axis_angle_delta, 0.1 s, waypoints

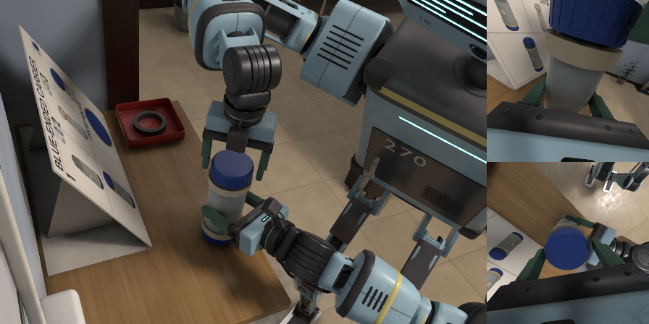R 412 -273 193, -1 0 -100, -47 88 0, 88. L 411 -282 90, -9 -98 -17, -100 9 0, 71. Camera 930 27 782, -64 -35 -69, -59 79 15

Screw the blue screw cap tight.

right position: 0.0 0.0 0.0; rotation: 0.30 0.02 -0.95 0.6; gripper: 4.8
left position: 0.0 0.0 0.0; rotation: 0.87 -0.49 -0.12 0.3; gripper: 6.2
